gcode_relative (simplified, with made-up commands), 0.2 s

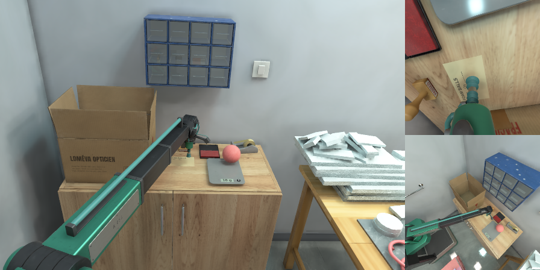R 881 -315 43, 0 0 -100, -100 0 0, 40. Camera -387 -285 825, 89 -7 -46, -5 -100 6

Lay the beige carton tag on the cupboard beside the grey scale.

G91 G1 X11.9 Y26.5 Z-10.9
